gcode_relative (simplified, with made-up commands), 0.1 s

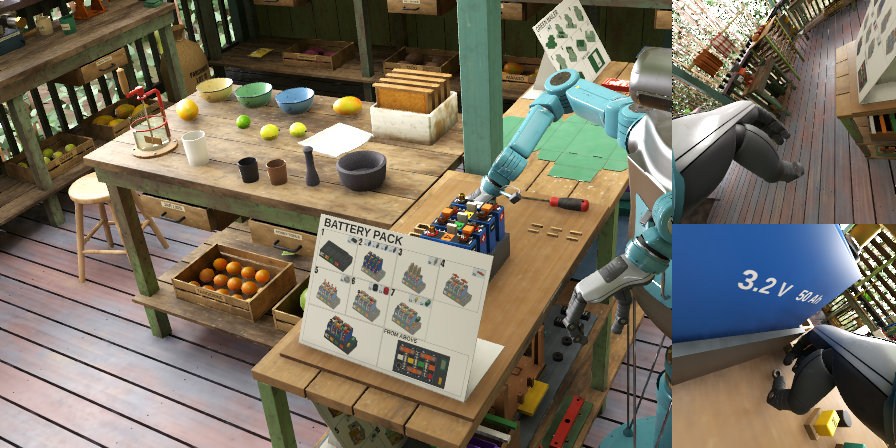R 446 -376 880, 0 0 -100, 99 -16 0, 12, tips 17 28 107, 17 66 108, 7 44 74. L 449 431 1195, 0 0 -100, -100 -1 0, 43, tips 15 -18 125, 21 -76 126, 5 -76 126. Base. Camera 882 1382 2036, -4 -86 -51, -98 12 -12

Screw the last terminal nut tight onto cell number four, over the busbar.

T1 G91 G1 X-0.4 Y-0.2 Z-3.5 A0.0 B0.0 C0.0 S11.9
